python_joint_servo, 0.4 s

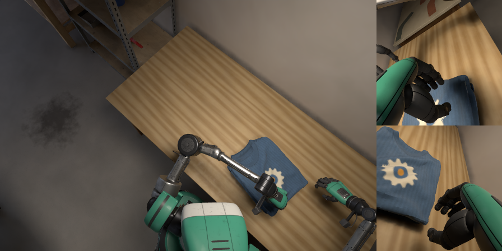R joints 91 66 -48 78 110 -92 -47, 558 -361 984, 1 6 -100, 45 89 6, 35, tips 15 22 124, 21 72 125, 4 72 125, -13 72 122, -28 74 109. L joints 123 12 -80 100 105 -62 8, 377 -178 1007, -1 -1 -100, -10 99 -1, 34, tips 15 -22 124, 21 -72 126, 4 -71 125, -13 -72 122, -28 -74 109. Torso joints 141. Base. Camera 178 140 2077, 26 17 -95, 56 -83 0
right.servo_j([1.585, 1.155, -0.834, 1.367, 1.925, -1.601, -0.828])
right.gripper.move(0.035)
right.move_thumb(0.015, 0.022, 0.124)
right.move_index(0.021, 0.072, 0.125)
right.move_middle(0.004, 0.072, 0.125)
right.move_ring(-0.013, 0.072, 0.122)
right.move_little(-0.028, 0.074, 0.109)
left.servo_j([2.140, 0.202, -1.403, 1.742, 1.834, -1.087, 0.139])
left.gripper.move(0.034)
left.move_thumb(0.015, -0.022, 0.124)
left.move_index(0.021, -0.072, 0.126)
left.move_middle(0.004, -0.071, 0.125)
left.move_ring(-0.013, -0.072, 0.122)
left.move_little(-0.028, -0.074, 0.109)
torso.move(0.141)
base.move(0.000, 0.000, 0.000)

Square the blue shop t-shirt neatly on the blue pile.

right.servo_j([1.654, 1.163, -0.851, 1.394, 1.920, -1.643, -0.763])
right.move_ring(-0.012, 0.072, 0.122)
left.servo_j([2.146, 0.357, -1.345, 1.810, 1.882, -1.162, 0.120])
left.gripper.move(0.035)
left.move_middle(0.004, -0.072, 0.125)
torso.move(0.142)
